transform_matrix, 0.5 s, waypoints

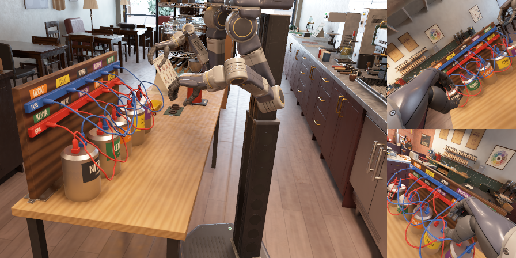R 363 -272 417, 28 32 -90, 95 4 31, 26, tips 15 26 124, 21 67 126, 4 67 125, -12 68 122, -27 70 109. L 291 268 397, 36 -30 -88, -78 41 -46, 26, tips 15 -26 124, 21 -67 125, 4 -68 125, -12 -68 122, -28 -70 110. Base. Camera 402 1372 734, -13 -92 -37, -99 13 4
right matrix: -0.140 0.948 0.285 0.363 0.947 0.044 0.319 -0.272 0.290 0.314 -0.904 0.417; gripper: 0.026; thumb: 0.015 0.026 0.124; index: 0.021 0.067 0.126; middle: 0.004 0.067 0.125; ring: -0.012 0.068 0.122; little: -0.027 0.070 0.109
left matrix: -0.501 -0.785 0.365 0.291 -0.861 0.411 -0.300 0.268 0.085 -0.464 -0.882 0.397; gripper: 0.026; thumb: 0.015 -0.026 0.124; index: 0.021 -0.067 0.125; middle: 0.004 -0.068 0.125; ring: -0.012 -0.068 0.122; little: -0.028 -0.070 0.110
base: 0.000 0.000 0.000

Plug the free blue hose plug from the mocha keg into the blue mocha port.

right matrix: -0.495 0.788 0.367 0.290 0.864 0.401 0.303 -0.273 0.092 0.467 -0.879 0.398; index: 0.021 0.068 0.125; middle: 0.004 0.067 0.126
left matrix: -0.501 -0.784 0.367 0.289 -0.861 0.411 -0.299 0.268 0.084 -0.466 -0.881 0.397; gripper: 0.027; middle: 0.004 -0.068 0.126
